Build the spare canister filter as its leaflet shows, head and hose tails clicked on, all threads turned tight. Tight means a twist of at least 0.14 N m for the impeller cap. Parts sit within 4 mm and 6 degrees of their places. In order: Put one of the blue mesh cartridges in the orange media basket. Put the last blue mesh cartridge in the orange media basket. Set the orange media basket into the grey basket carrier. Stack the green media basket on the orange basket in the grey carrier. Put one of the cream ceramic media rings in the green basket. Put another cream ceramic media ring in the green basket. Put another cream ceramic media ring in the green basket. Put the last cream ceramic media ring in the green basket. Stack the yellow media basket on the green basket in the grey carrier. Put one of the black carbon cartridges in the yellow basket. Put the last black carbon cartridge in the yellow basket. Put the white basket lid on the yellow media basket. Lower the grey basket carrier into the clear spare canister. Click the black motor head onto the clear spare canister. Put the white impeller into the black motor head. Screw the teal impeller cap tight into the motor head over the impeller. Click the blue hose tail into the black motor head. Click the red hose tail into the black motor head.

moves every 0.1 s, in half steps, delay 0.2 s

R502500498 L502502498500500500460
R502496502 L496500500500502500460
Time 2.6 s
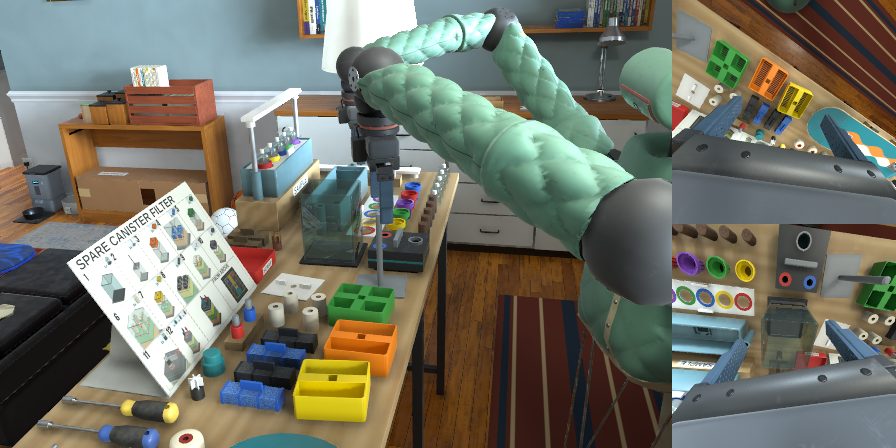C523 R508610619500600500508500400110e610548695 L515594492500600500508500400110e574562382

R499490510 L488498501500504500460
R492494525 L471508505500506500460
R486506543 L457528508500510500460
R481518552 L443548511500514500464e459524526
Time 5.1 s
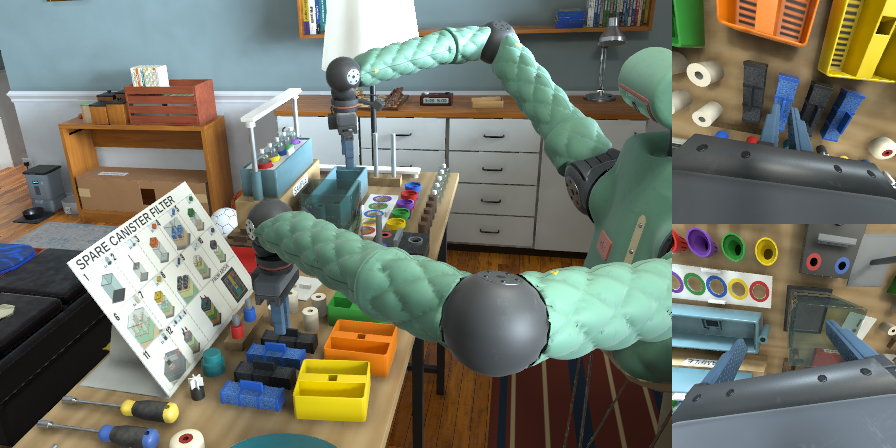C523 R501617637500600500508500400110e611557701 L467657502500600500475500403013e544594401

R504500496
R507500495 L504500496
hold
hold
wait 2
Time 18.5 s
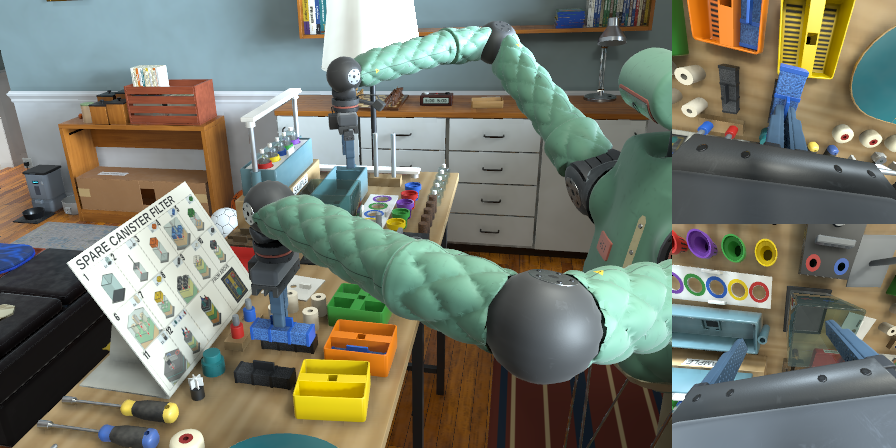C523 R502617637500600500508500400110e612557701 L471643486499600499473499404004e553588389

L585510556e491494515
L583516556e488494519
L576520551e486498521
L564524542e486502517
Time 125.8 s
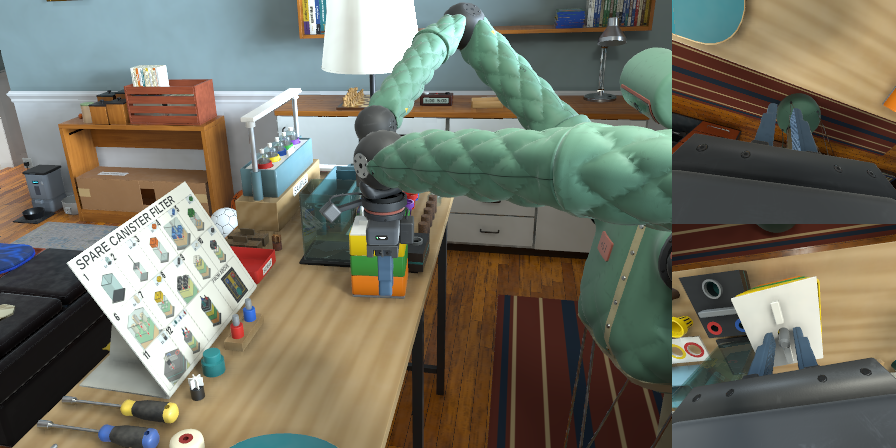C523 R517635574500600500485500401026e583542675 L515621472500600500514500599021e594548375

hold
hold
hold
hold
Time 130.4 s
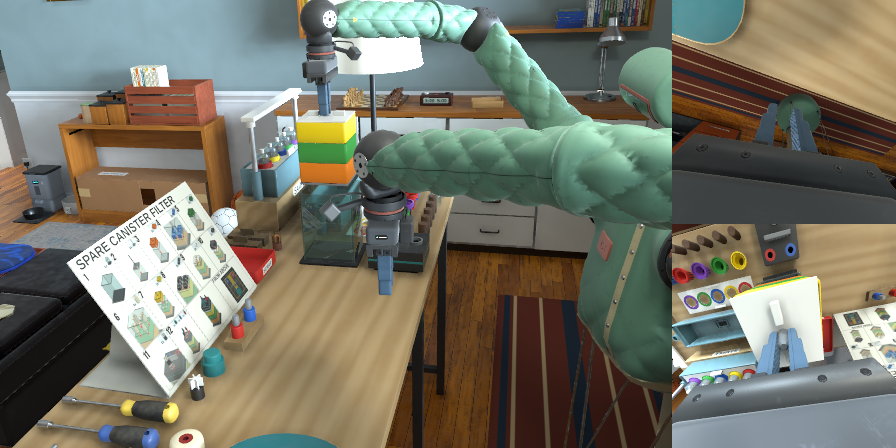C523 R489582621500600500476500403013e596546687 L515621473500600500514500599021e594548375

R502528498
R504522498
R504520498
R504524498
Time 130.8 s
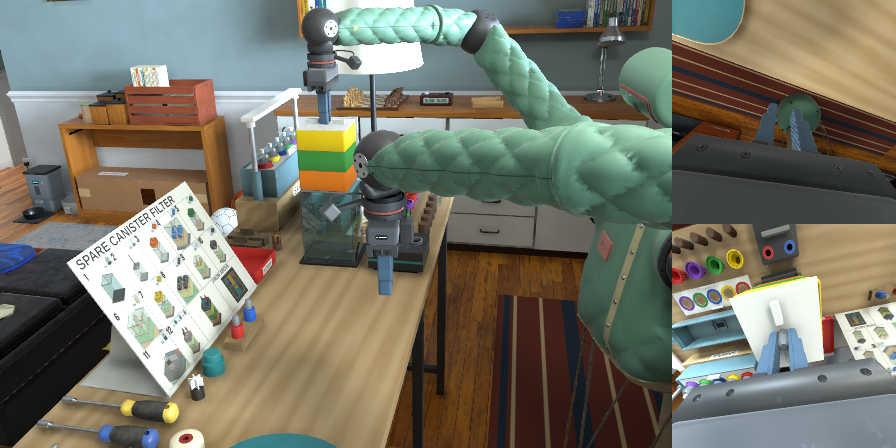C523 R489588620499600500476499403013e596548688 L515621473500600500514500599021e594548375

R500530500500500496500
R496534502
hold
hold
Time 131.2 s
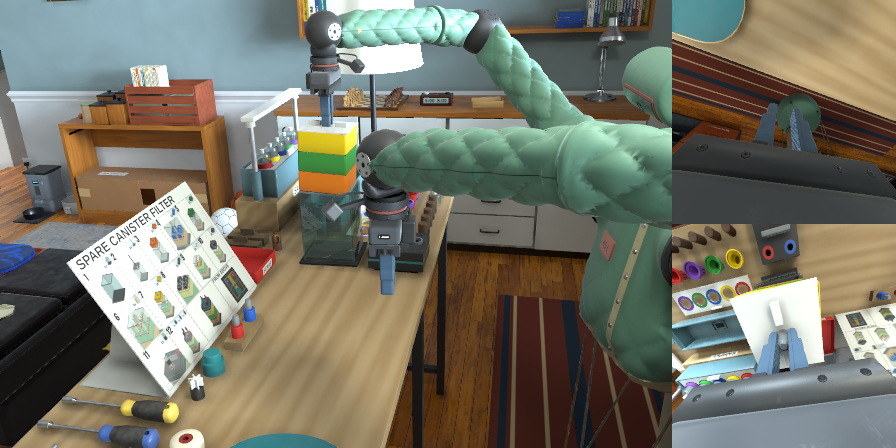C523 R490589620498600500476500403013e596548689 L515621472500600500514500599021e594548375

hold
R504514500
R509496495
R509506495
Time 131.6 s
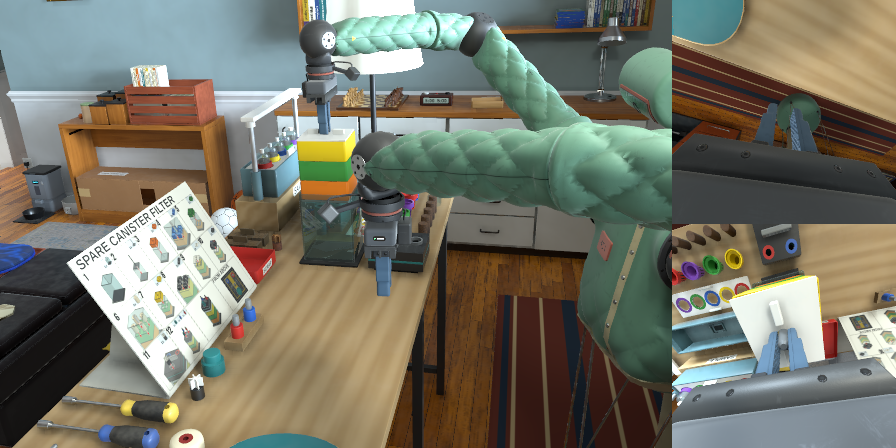C523 R488594621501600500476500403013e595549689 L514622473500600500514500599021e594548376

R506528497
R502554500
R500570500
R502578498e475528506
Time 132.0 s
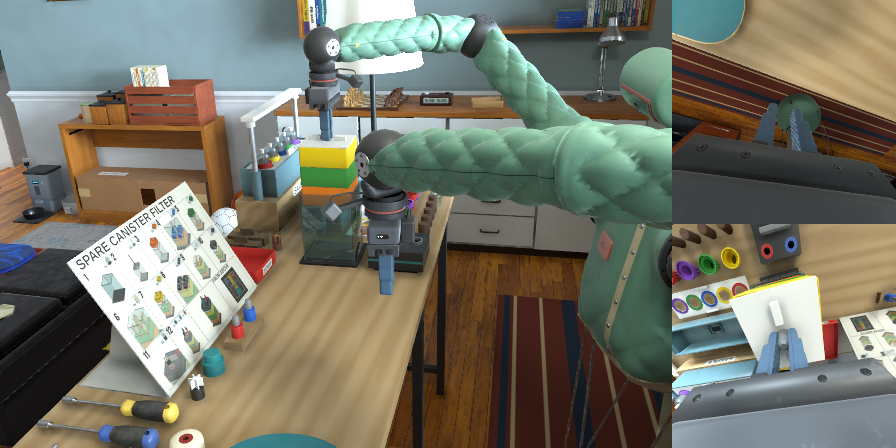C523 R489599620499600500476500403013e596551690 L515621473500600500514500599021e594548375

R504574498e477528506
R504572498
R504568496
R504562496
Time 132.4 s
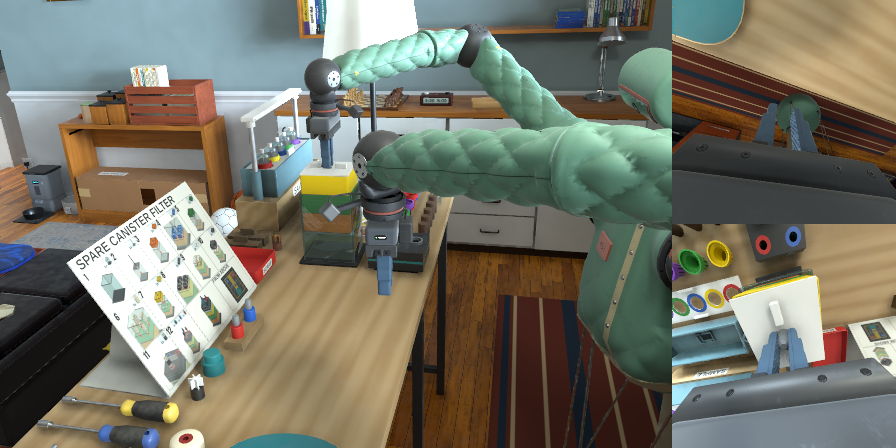C523 R489617621500600500476500403013e593557693 L514621473500600500514500599021e594548375

R504548498
R504528498
R502514498
R502502498
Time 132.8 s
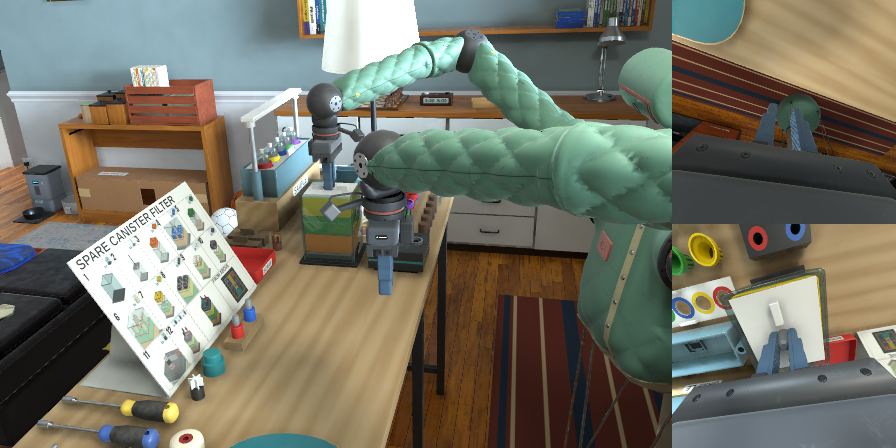C523 R489631620500600500476500403013e592561695 L515621473500600500514500599021e594548375

hold
hold
hold
R502502498500500500513
hold
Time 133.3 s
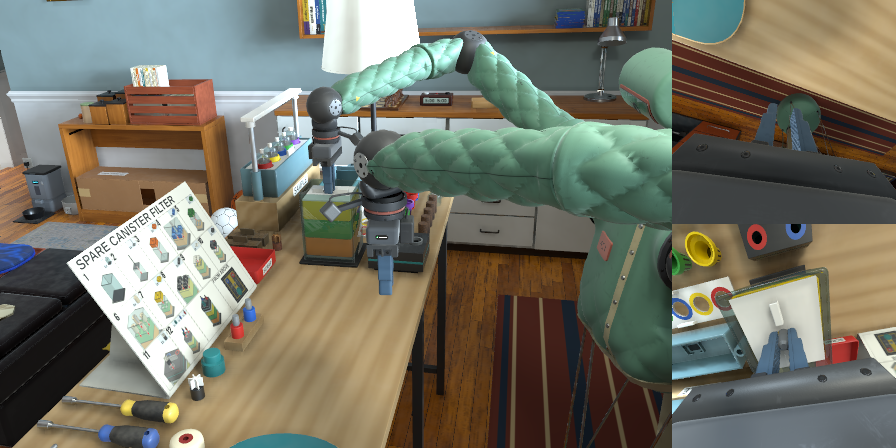C523 R489632620500600500476500403013e591562695 L515621473500600500514500599021e594548375

hold
hold
R504492500
R504476498
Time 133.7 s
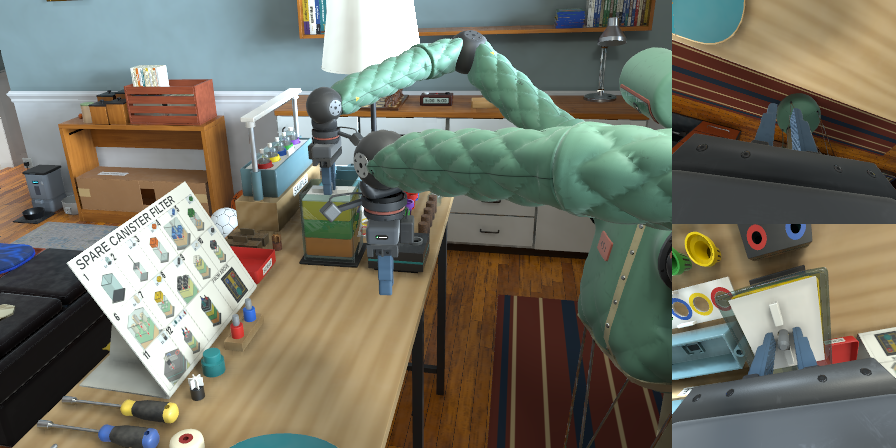C523 R489632620500600500476500403026e591562695 L515621473500600500514500599021e594548375

R504460496
R506450497500504502500
R513456493500512500500
R519468492500520500500
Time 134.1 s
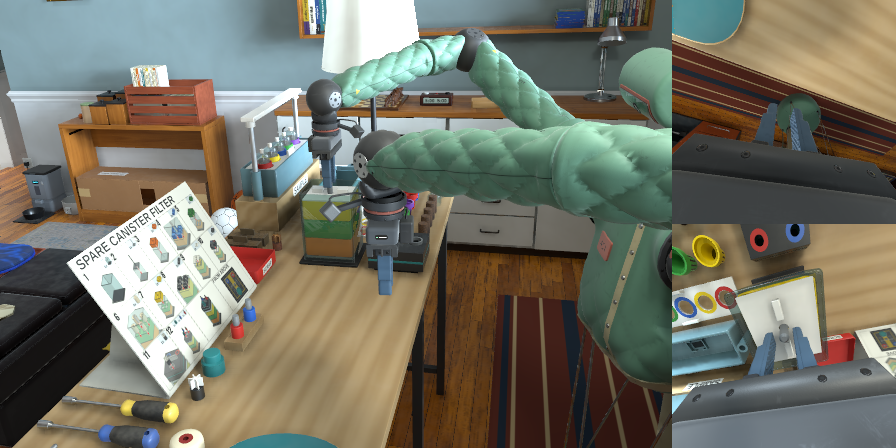C523 R489626620500600500475500403026e592560695 L515621473500600500514500599021e594548375

R523480490500528500500e499486492
R527486489500534500500e501488494
R529492487500536500500
R529496487500536500500
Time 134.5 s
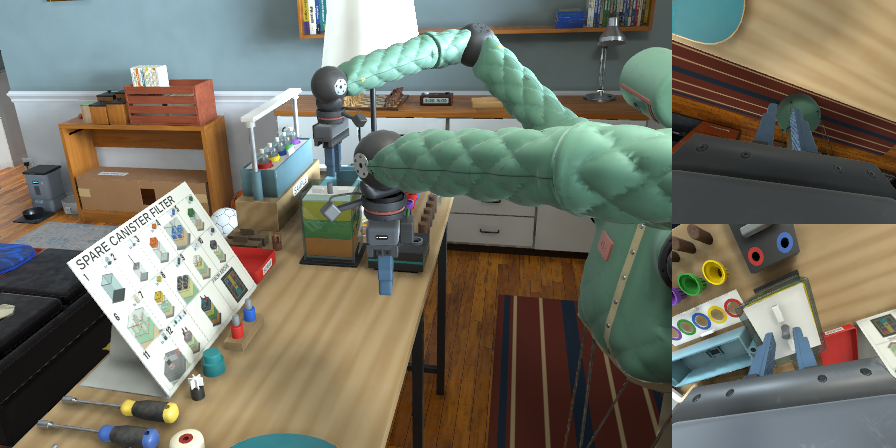C523 R493619619500600500459500409026e595557694 L515621473500600500514500599021e594548375

R532498485500534500500
R532500485500534500500
R531502487500536500500
R529504487500536500500
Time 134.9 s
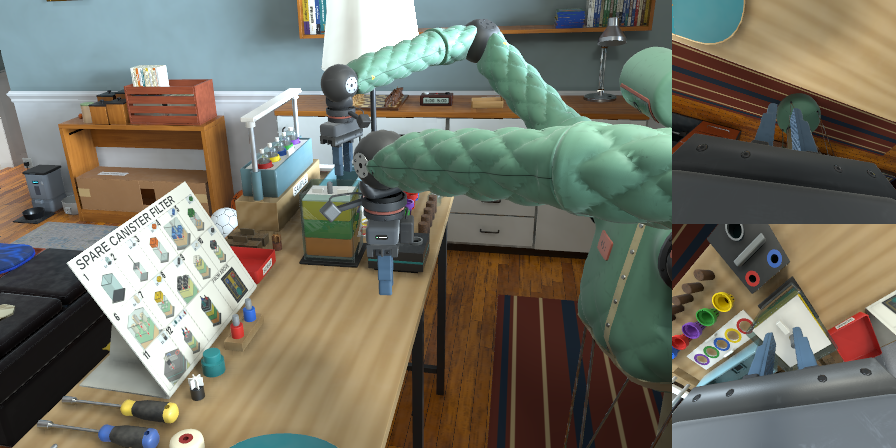C523 R499619616499600500436500423026e599555695 L515621473500600500514500599021e594548375

R532506485500536500500
R532508485500536498500
R532510485500536500500
R532512485500536500500
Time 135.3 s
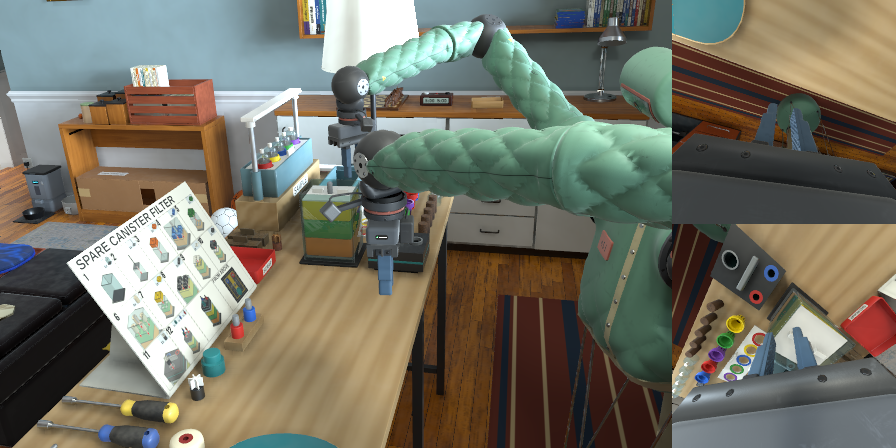C523 R505620613500600500417500444026e602552694 L515621473500600500514500599021e594548375

R534514485500536500500
R533514487500536500500e503492494
R533516487500536500500
R534518485500536500500
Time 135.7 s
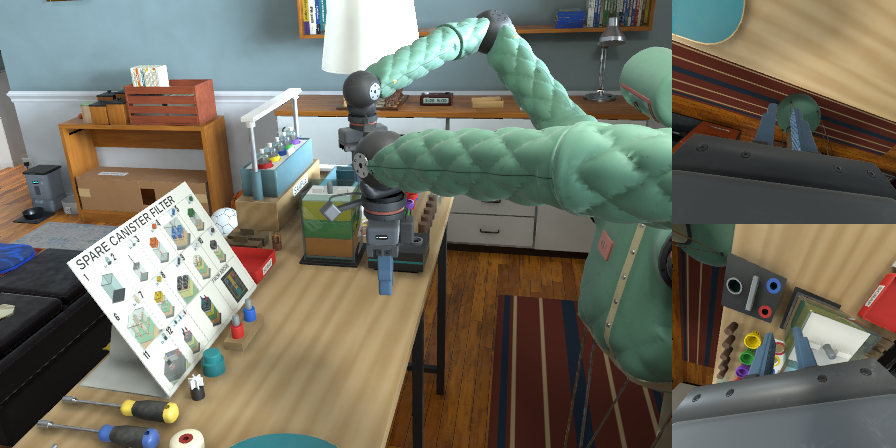C523 R512622611500600500405500469026e606549694 L515621473500600500514500599021e594548375

R534522483500536500500
R536528483500536500500
R536532483500536500500
R538538483500534500500
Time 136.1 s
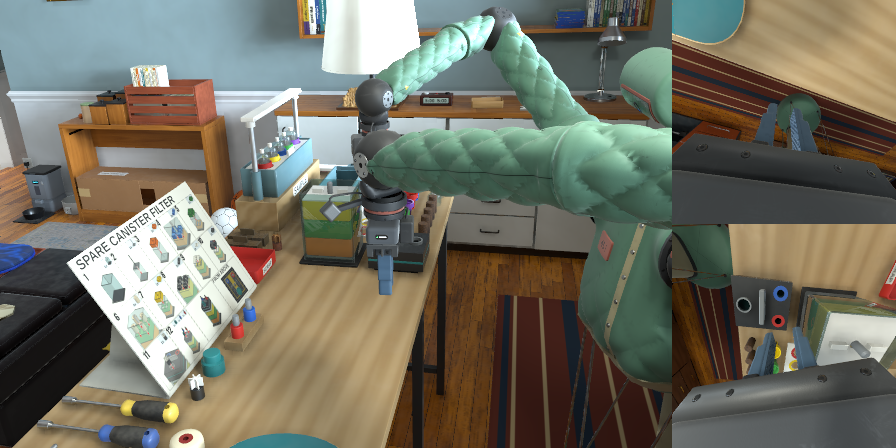C523 R519627608500600500400500496026e609547694 L515621473500600500514500599021e594548375

R536548483500530500500
R534560485500526500500
R529564487500518500500
R521560492
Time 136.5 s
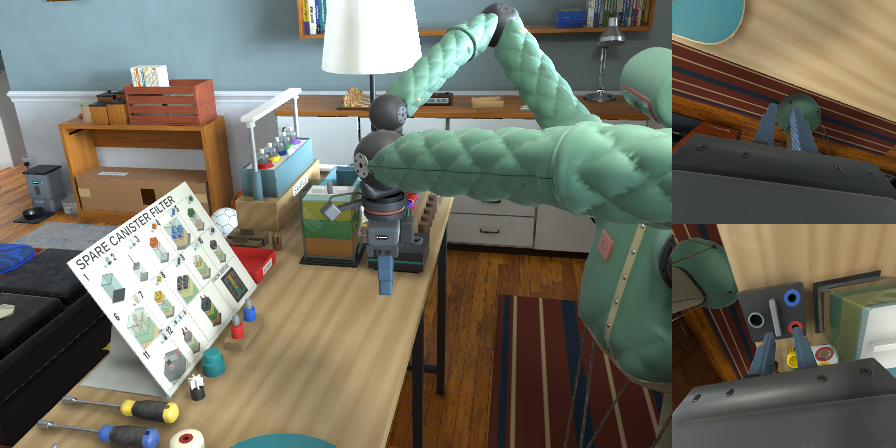C523 R526637604500600500402500521026e610545692 L515621473500600500514500599021e594548375

R513546495
R504530498
R502516498
hold
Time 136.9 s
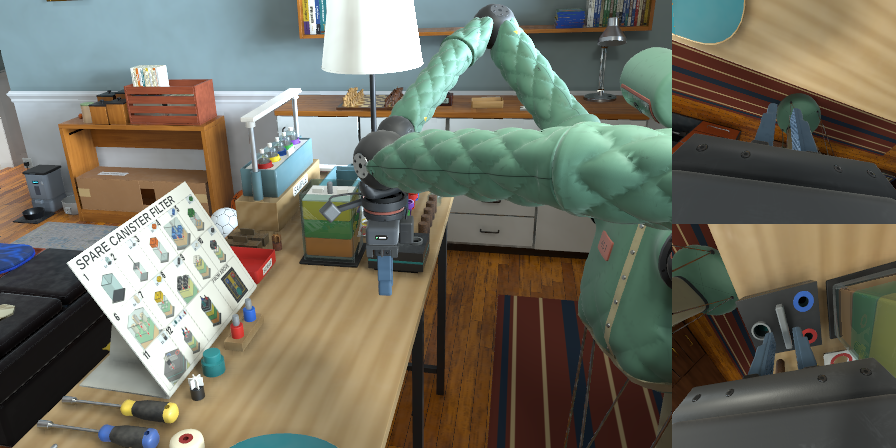C523 R530648603500600500403500526026e607545691 L514621473500600500514500599021e594548375

R504500498
hold
hold
hold
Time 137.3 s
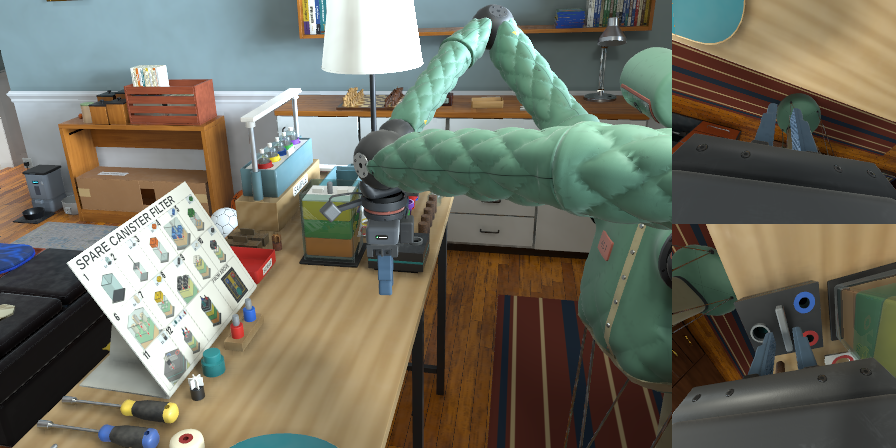C523 R530649603500600500403500526026e606546691 L515621473500600500514500599021e594548375

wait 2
R506512505500500500496
R507524511
R507534511
R505540507
R502538502
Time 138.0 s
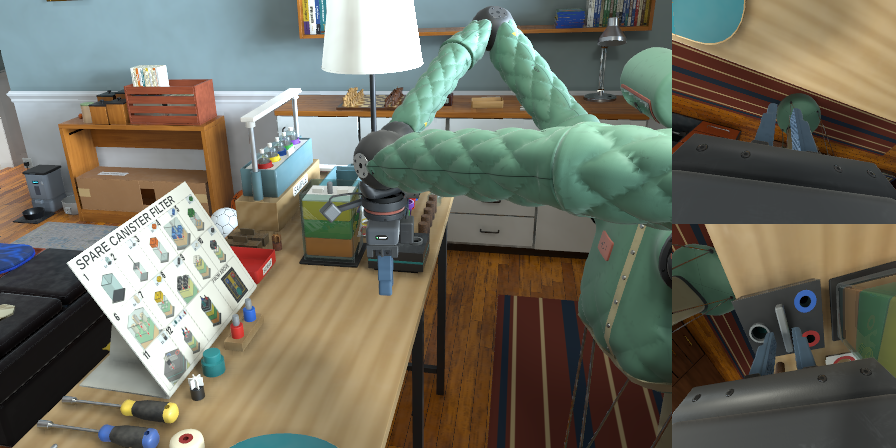C523 R530652604500600500403500526022e606547692 L515621473500600500514500599021e594548375

R502530500
R502522498
R502514498
R502506498500502500500
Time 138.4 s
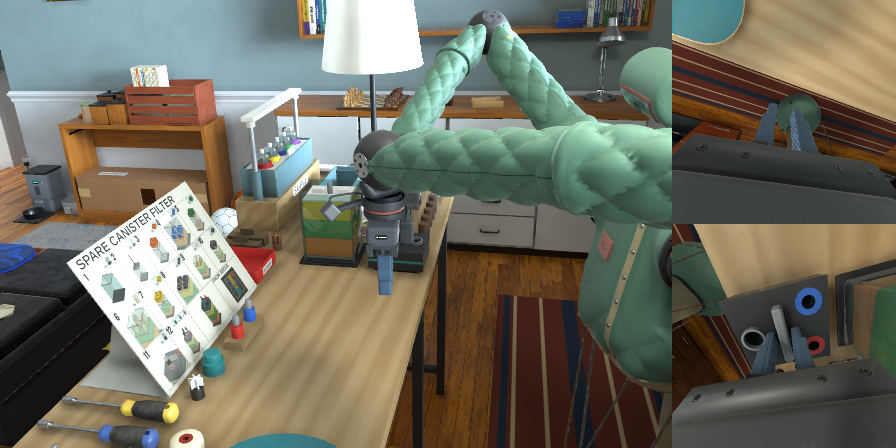C523 R531660605500600500403500526022e603549693 L514621473500600500514500599021e594548375

hold
R502500498500500500500
hold
hold
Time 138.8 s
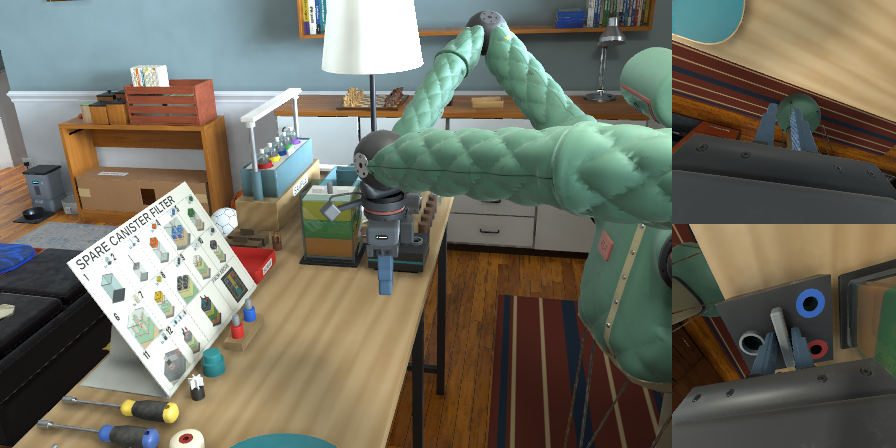C523 R531661605500600500404500526022e602549692 L515621473500600500514500599021e594548375

R502500500500500500478
hold
hold
hold
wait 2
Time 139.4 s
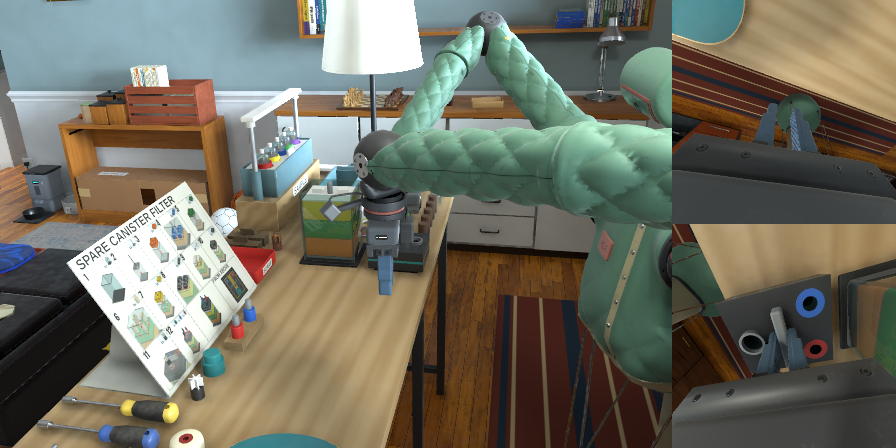C523 R530661605500600500404500526011e602550693 L515621473500600500514500599021e594548375

R502492498
R502476498
R502452498
R504432496
R504412498
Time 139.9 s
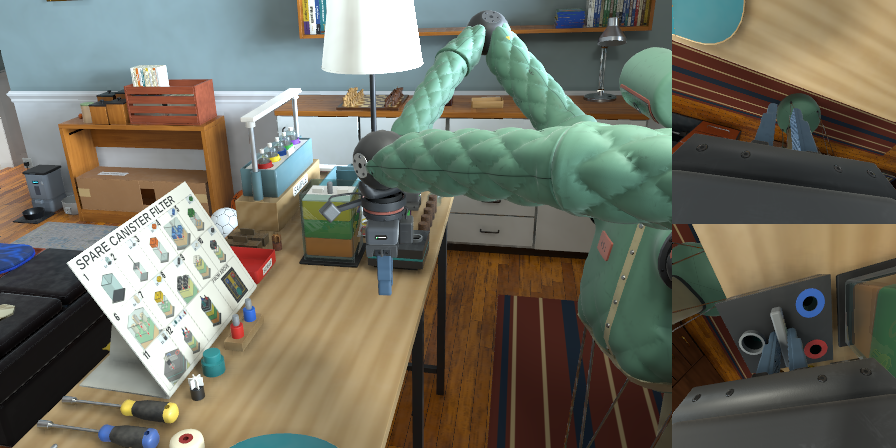C523 R530658605500600500404500526011e603549693 L514621473500600500514500599021e594548375

R502400498
R502398498
R500398498
R496398500
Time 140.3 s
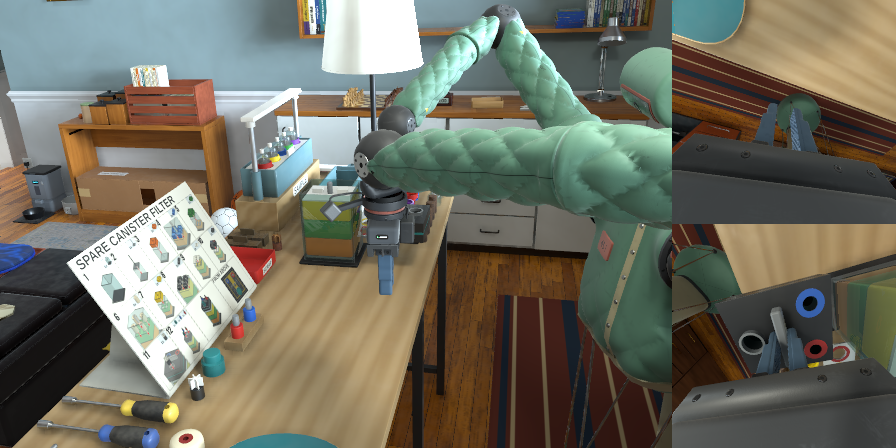C523 R531639605500600500404500526011e612546694 L515621473500600500514500599021e594548375

R490400503
R475406508
R456414514
R440430520500498500500
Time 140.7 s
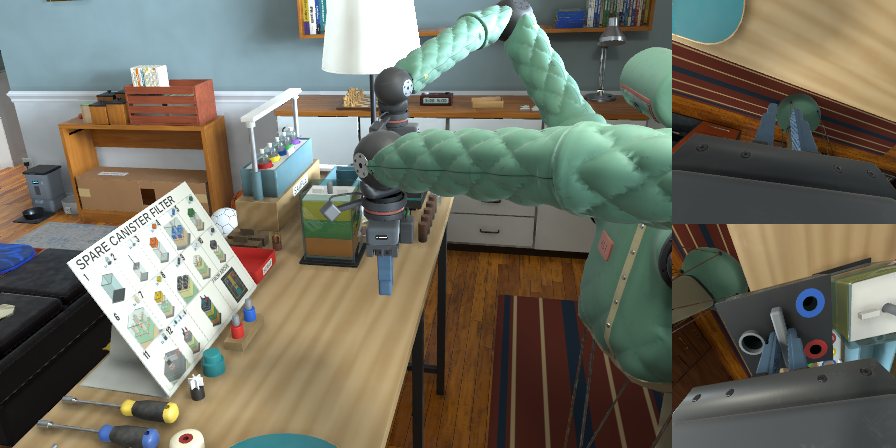C523 R529617606500600500404500526011e619542693 L515621473500600500514500599021e594548375

R425444527
R417458530500498502500
R415472530
R419482531
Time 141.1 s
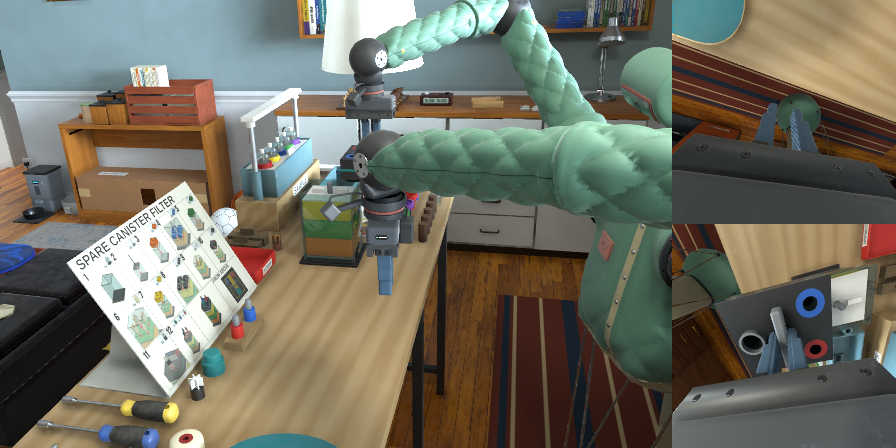C523 R514603612501600500403501525011e616538688 L515621473500600500514500599021e594548376

R421494529502498500500
R436506522
R450514515
R469516511500500502500
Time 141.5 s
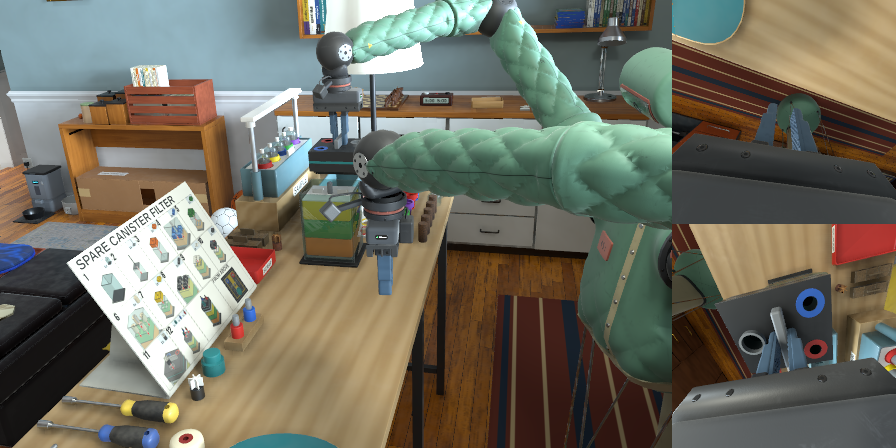C523 R495601619501600500403501524011e606536684 L515621473500600500514500599021e594548375

R487514505
R498508502
R502502498
hold
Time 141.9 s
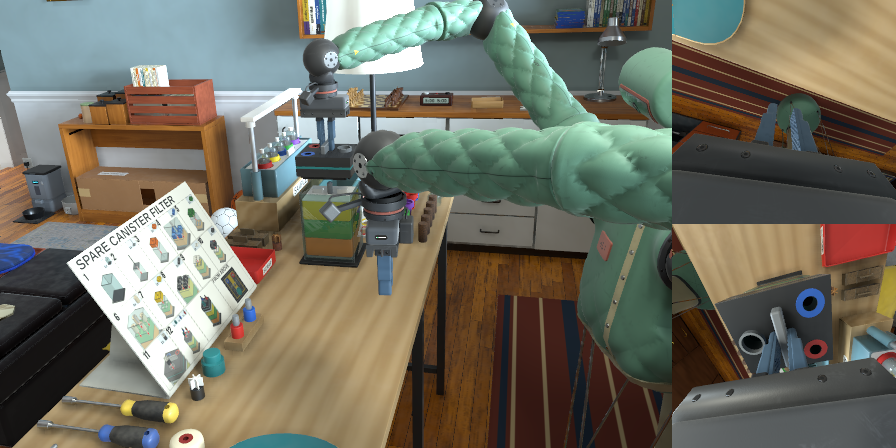C523 R489605621500600500403500524011e601538682 L515621473500600500514500599021e594548375

hold
hold
hold
hold
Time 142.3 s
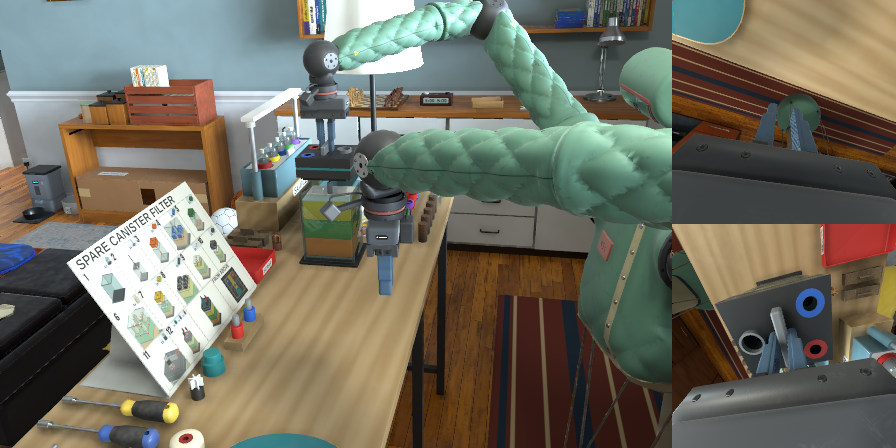C523 R489605621500600500403500524011e600538682 L515621473500600500514500599021e594548375

hold
R504508498e480508498
R504522498e478512500
R502528498
R502526498
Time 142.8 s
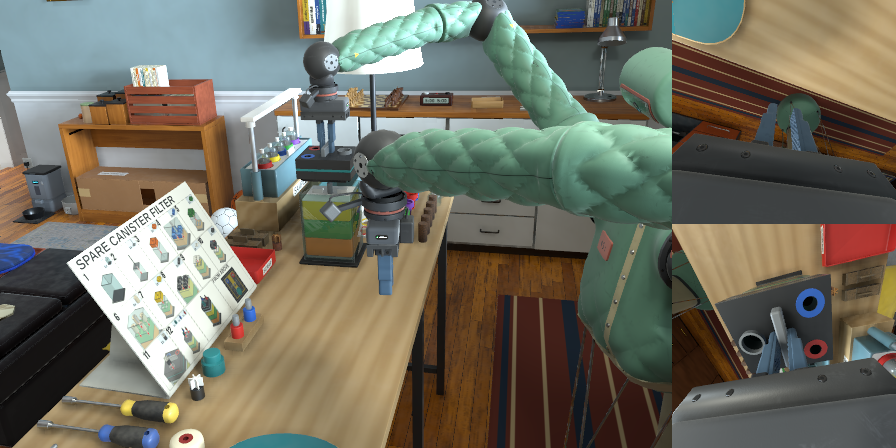C523 R489607621500600500403500524011e600539683 L515621473500600500514500599021e594548375

R504524498
R504522498
R504518498
R504512498
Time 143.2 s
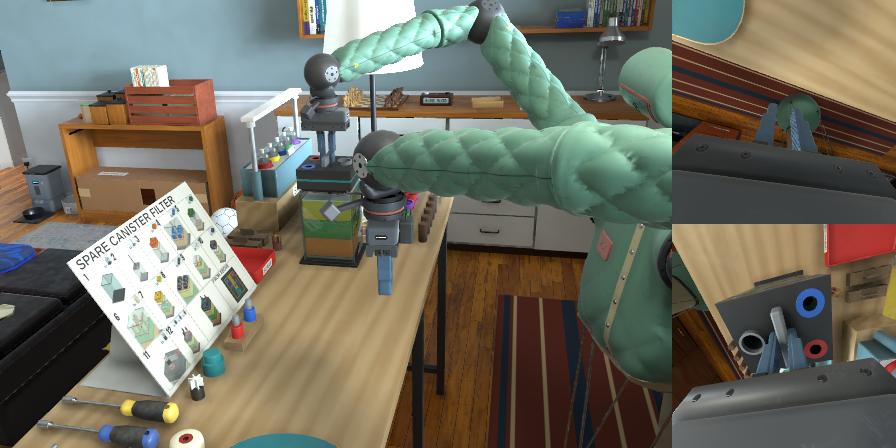C523 R489613621500600500403500524011e599541684 L514621473500600500514500599021e594548375

hold
hold
R502508498
R502516498
R502522498
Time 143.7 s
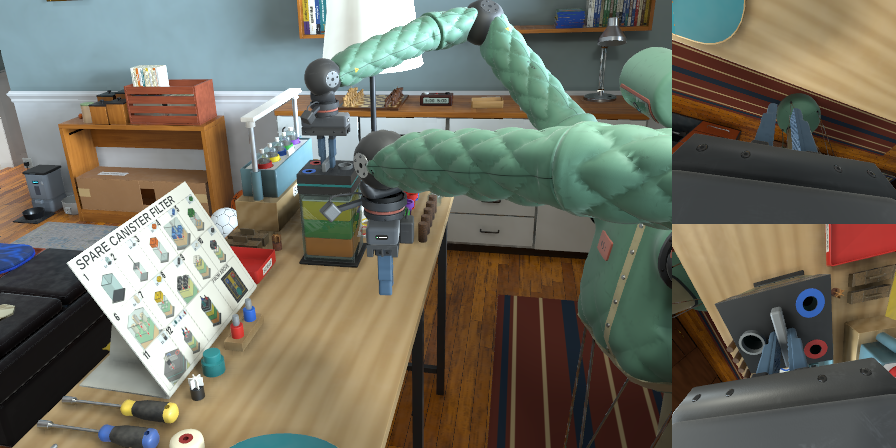C523 R489615621500600500403500524011e598541684 L515621473500600500514500599021e594548375

R502530500
R502530500
hold
R504518500
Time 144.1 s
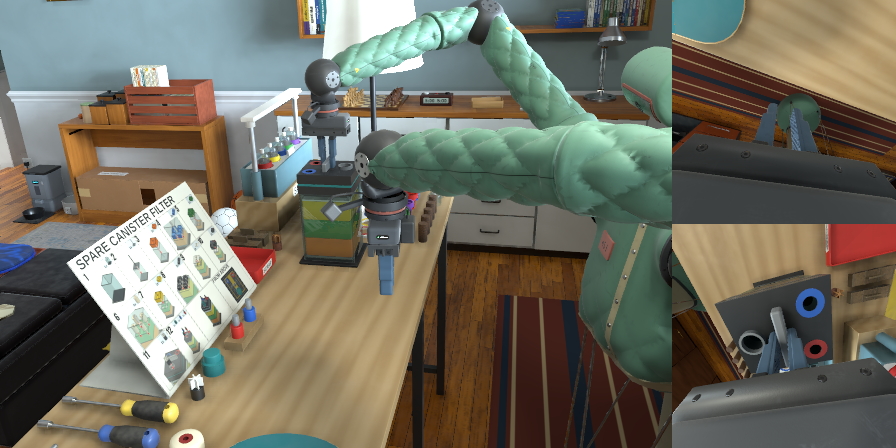C523 R489616621499600500403500524011e597541684 L515621472500600500514500599021e594548375

R504508500
R504500500
R504492500
hold
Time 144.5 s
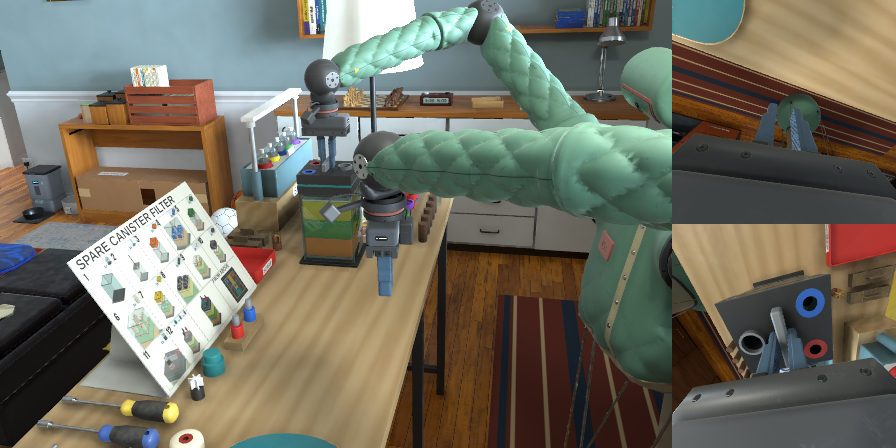C523 R489616621500600500403500524011e598541684 L514622472500600500514500599021e594548376

hold
hold
hold
hold
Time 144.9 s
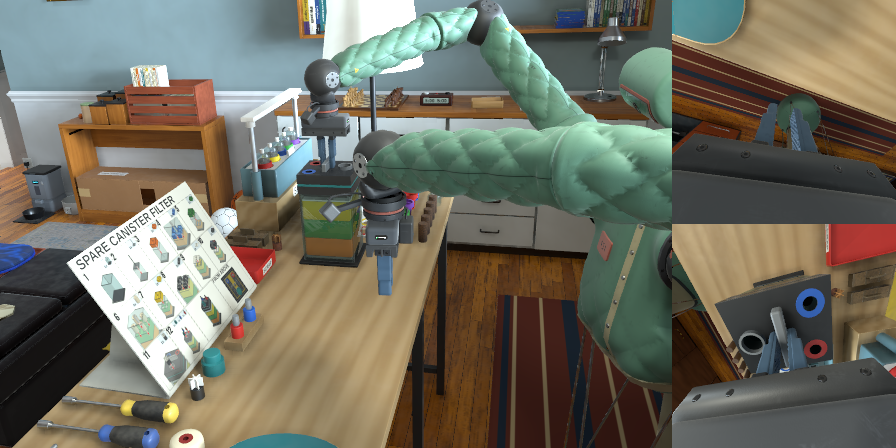C523 R489616621500600500403500524011e598541684 L515621473500600500514500599021e594548375

R504494498500500500510
hold
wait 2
R502492498
R500478498
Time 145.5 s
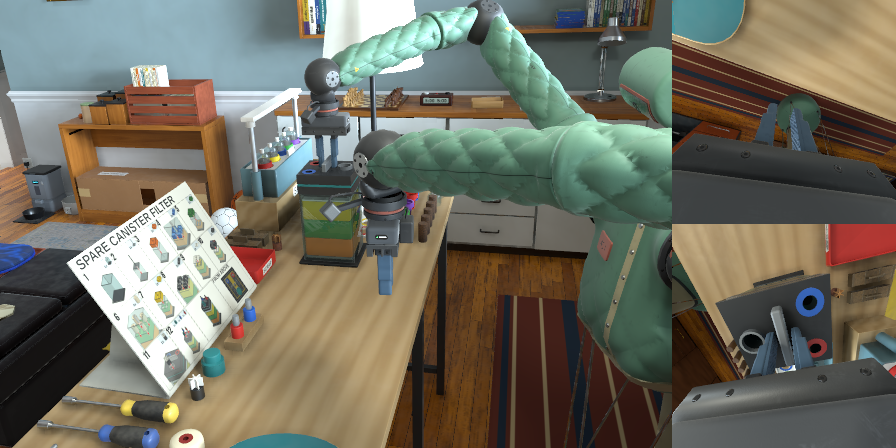C523 R489615621500600500403500524021e599541684 L515621473500600500514500599021e594548375

R502464498
R504456498
R504458496
R502470496
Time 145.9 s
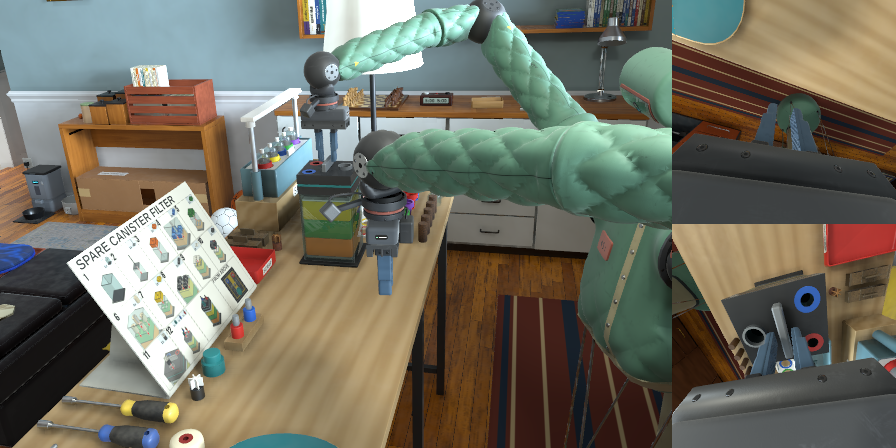C523 R489610621500600500403500524021e599540684 L514621473500600500514500599021e594548375

R502486498
hold
hold
R502500498
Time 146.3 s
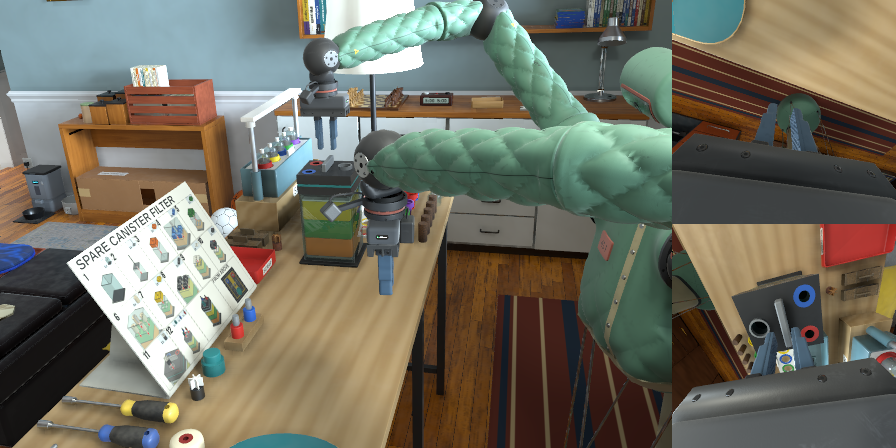C523 R489604621500600500403500524021e600538682 L515621473500600500514500599021e594548375

hold
B501497500
B505488500
B509475500
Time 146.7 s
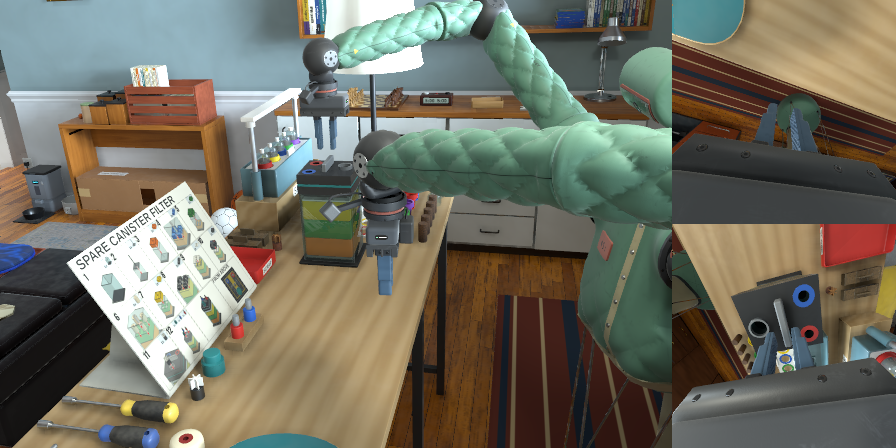C523 R489604621500600500403500524021e600538682 L515621473500600500514500599021e594548375

B513464500
B516456500
B518452500
B518453500
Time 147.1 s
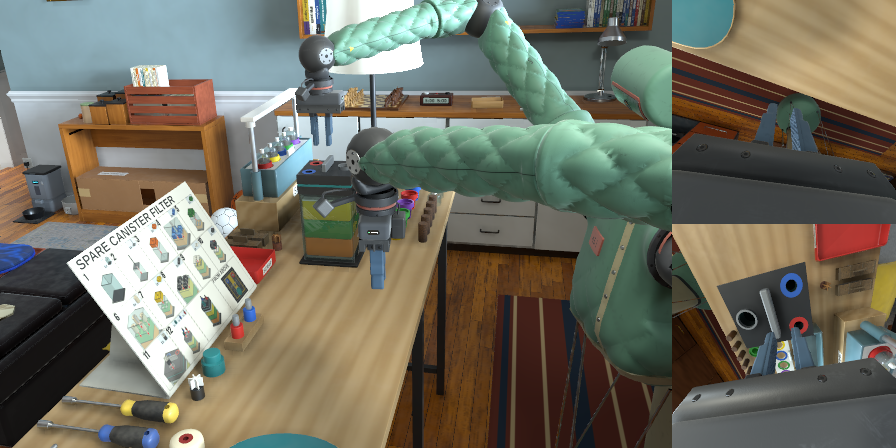C523 R485603629500600500403500523021e596538692 L511622481500600501514499599021e589548385

B516457500
B513464499
B510473499
B505487500
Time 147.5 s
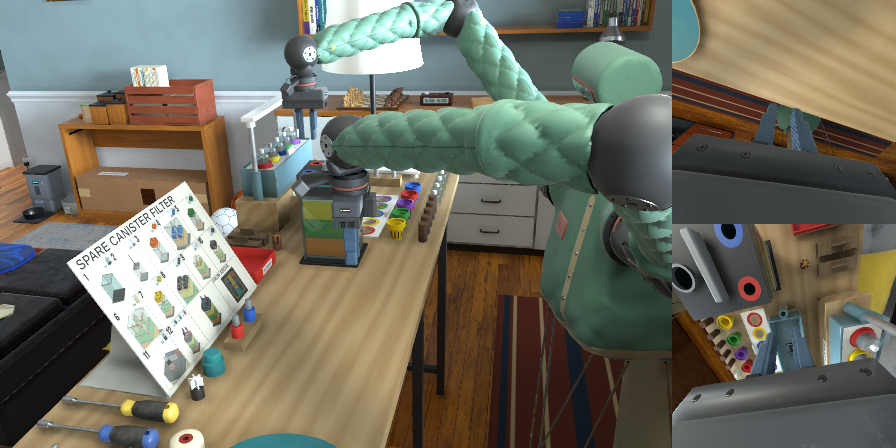C523 R475605651500600499403500524021e587538711 L501621503500600499514501599021e581548404

hold
hold
hold
hold
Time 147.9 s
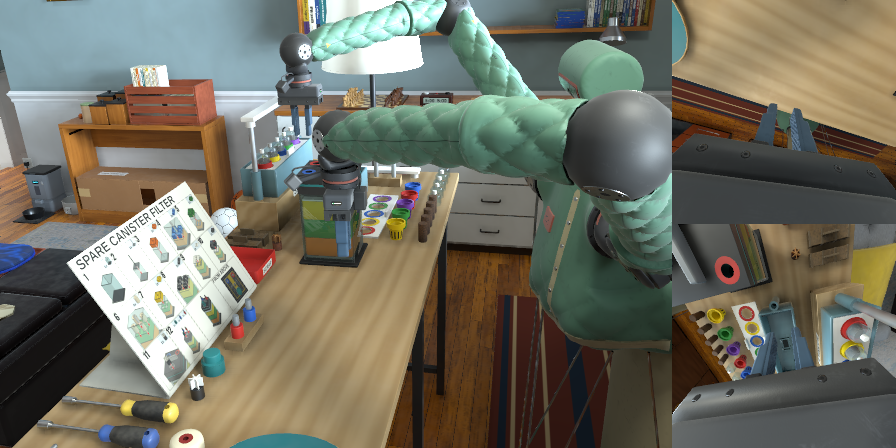C523 R472604657500600499403500524021e584537718 L498621509500600500514500599021e578548411

hold
hold
hold
hold
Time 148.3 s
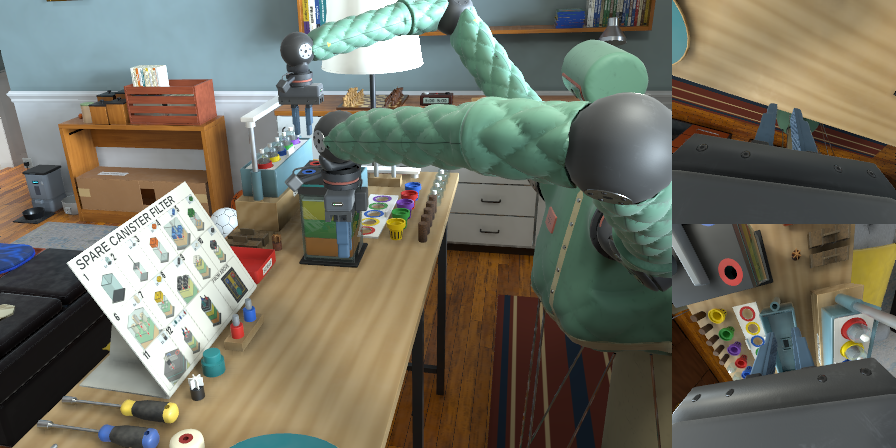C523 R473604657500600500403500524021e584538718 L498621509500600500514500599021e577548412

hold
R506488505 L493496493500498500514
R508480519 L477492488
R516482540 L456498480500496500500
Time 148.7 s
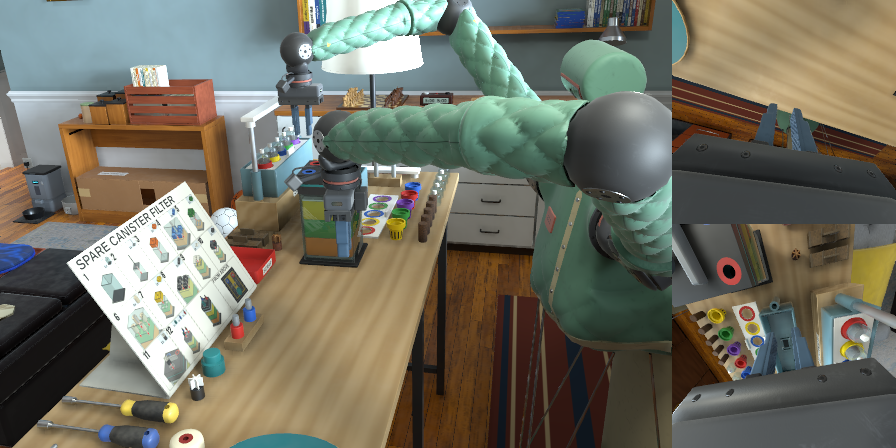C523 R473604657500600500403500524021e584538718 L498621509500600500514500599021e578548411

R522492560 L436510472500494500500
R527504575 L423522467500492500500e460514518
R531516581 L417530464500492502500e456516520
R531522577 L415534462500492502500e450528517
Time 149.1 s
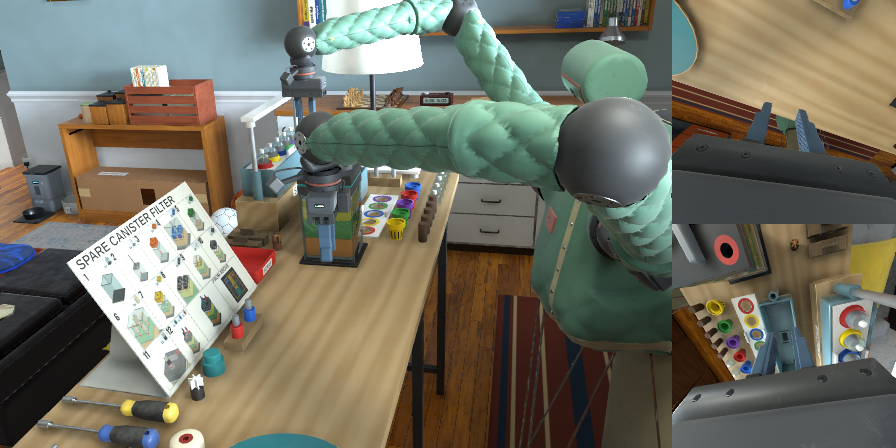C523 R475600665500600500403500524021e589540723 L489621505501600500511500599035e574550412

R528528567 L413538460500492502500e441554506
R520528548 L418540458500492502500e441558508
R513526533 L416546456500492500500e444544519
R510524517 L417548460500492500500e445532529
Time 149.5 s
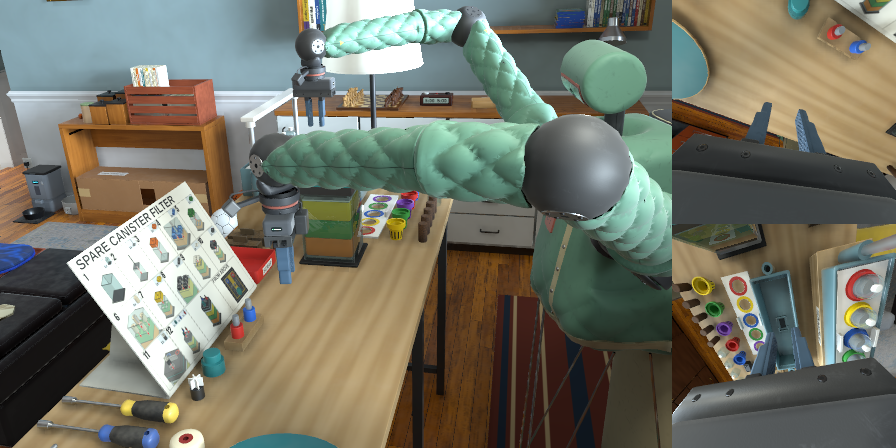C523 R481605682500600499403500524021e598550733 L470628497500600500505500600035e565556414

R507516507 L421546464500492502500
L423550465500494502500
R504500498 L425552465500494502500
L431556467500494502500
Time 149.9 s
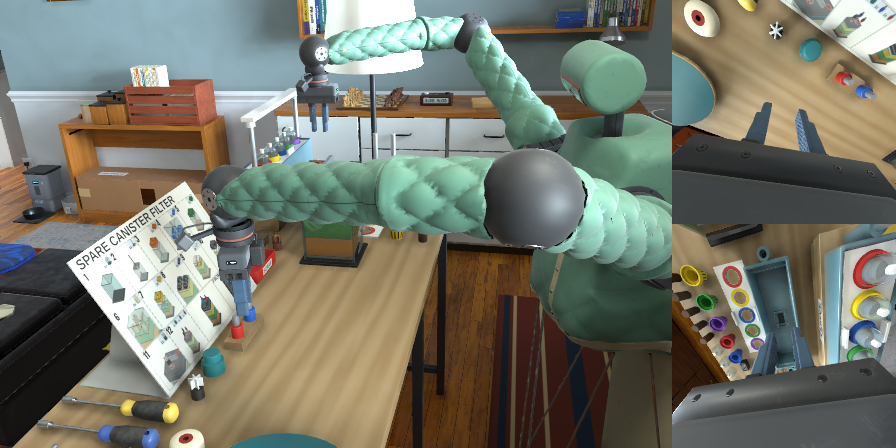C523 R482610687500600500403500524021e600554737 L451638488501600500499500600035e555564418

L440554472500496502500e451536534
L456550478e459530530
L471542485
L487530493
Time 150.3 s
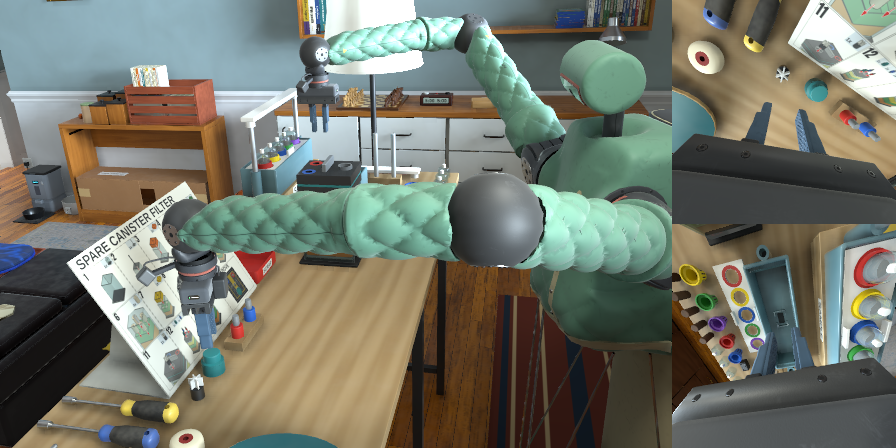C523 R482610687500600500403500524021e600554737 L435650482501600500495500600035e546572422

L496520496
R504500498
L502504498
hold
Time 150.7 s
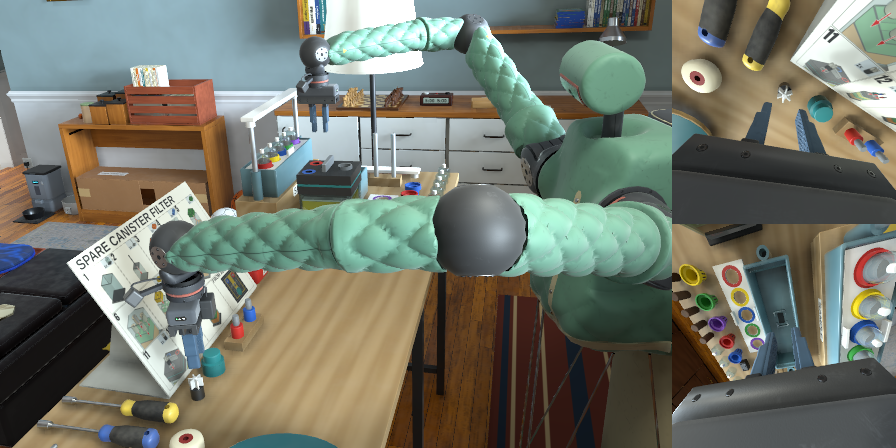C523 R483610687500600500403500524021e601555737 L431657480500600500495500600035e543576424

hold
hold
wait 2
L498518498500502500500
L492534497500504500500
